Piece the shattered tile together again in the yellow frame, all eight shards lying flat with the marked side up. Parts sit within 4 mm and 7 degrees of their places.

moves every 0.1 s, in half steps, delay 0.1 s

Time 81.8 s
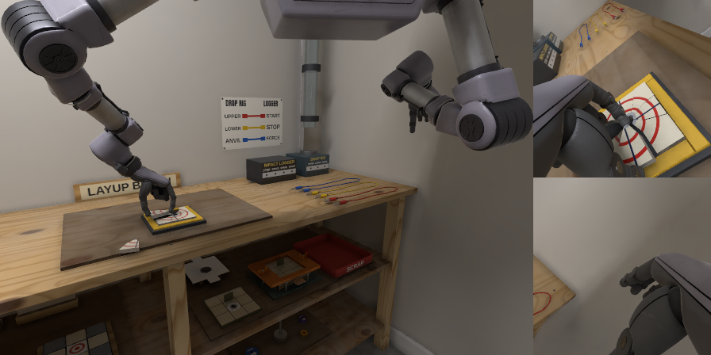C513 R628515492518596522565472571096t515488623i526605624m505606625r484606622l460602603e611510390 L422576449502600501418503443032t515487625i523424626m505455563r488457556l472460551e411476376

L504506501497494503500
L504508501
L500508500501498498500
L499506502
L505504504
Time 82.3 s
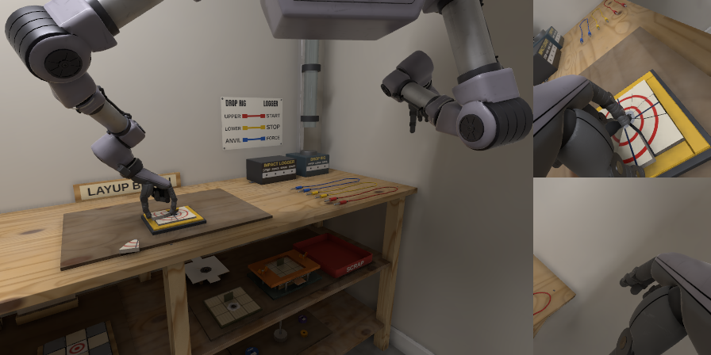C513 R628515492518596522565472571096t515488623i526605624m505606625r484606622l460602603e611511390 L423577449502600501419502441032t515487625i523424626m505455563r488457556l472460551e413479376

L510502503499500502500
L510502503499500504500
L506502502
L501502503
L500502500
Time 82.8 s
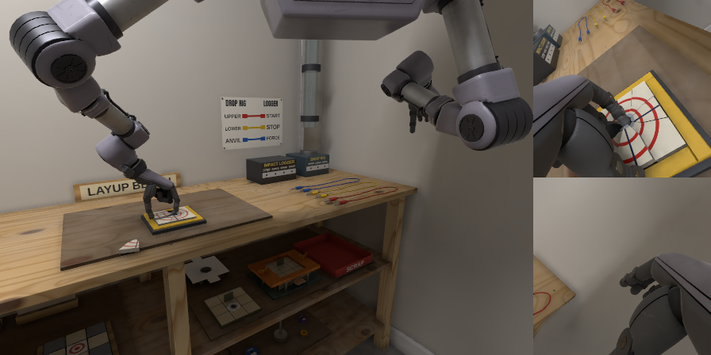C513 R628515491518596522565472571096t515488623i526605624m505606625r484606622l460602603e611511390 L424578450500600500419500441032t515487625i523425626m505455563r488457556l472460551e415481375

L500502500
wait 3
Lt501493499i499506499
L502500501t499500500i500501500
Lt500501500i500499500
L500500500
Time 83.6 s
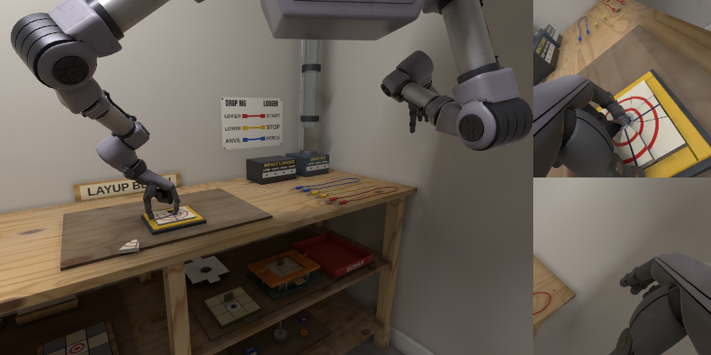C513 R628515492518596522565472571096t515488623i526605624m505606625r484606622l460602603e611510390 L425578450500600500419500441034t514488624i523424626m505455563r488457556l472460551e416481375

L498498499t501500500i500499500
Lt500501500i500499500
L500494500t500502500i500499500
L500488500t500501500i500497500m500501503r500501502l500501502
L499480496500506500500t500499500i500498500m500500506r500502506l500502505
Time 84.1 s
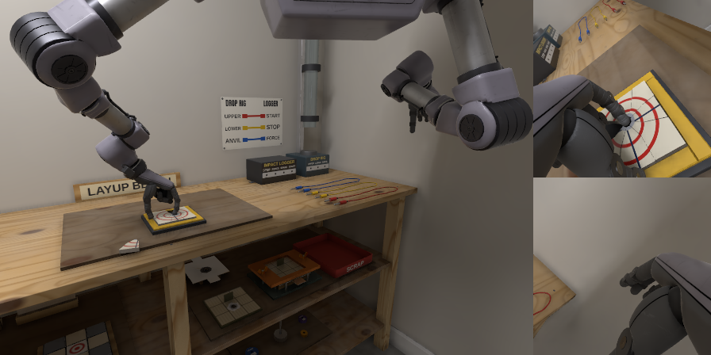C513 R628515492518596522565472571096t515488623i526605624m505606625r484606622l460602603e611510390 L424577450500600500419500441036t515490625i523422626m505455563r488457556l472460551e414479375

L499478491500514500500t500497500m500500506r500503507l501502505
L498482485500524500500m500500506r500501506l500501505
L498488479500532500500m500501505r500500504l500501504
L498494474500536500500m500501504r500500503
L496498474500538500500
